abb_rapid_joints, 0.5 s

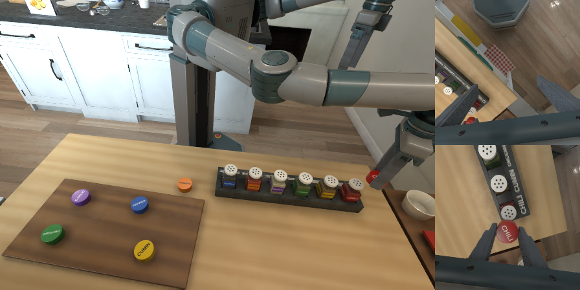R joints 88 17 -76 45 -101 98 -161, 807 -217 147, 0 0 -100, -14 99 0, 46. L joints 112 12 -89 86 -69 97 -105, 586 -16 318, 0 0 -100, 0 100 0, 128. Torso joints 618. Base. Camera 704 -799 593, -45 58 -68, 75 65 5
T_ROB_R: MoveAbsJ [88.3,17.3,-76.3,44.8,-100.8,98.0,-161.3], vmax, fine, tool0;
T_ROB_R: g_MoveTo 45.9;
T_ROB_L: MoveAbsJ [111.6,12.2,-89.2,86.2,-69.4,96.6,-104.7], vmax, fine, tool0;
T_ROB_L: g_MoveTo 128.0;
Set_torso [617.9];
Set_base [0.0,0.0,0.0];

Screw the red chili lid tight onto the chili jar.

T_ROB_R: MoveAbsJ [87.2,20.7,-76.1,52.2,-100.1,98.2,-162.6], vmax, fine, tool0;
T_ROB_R: g_MoveTo 36.2;
Set_base [0.1,0.1,0.0];
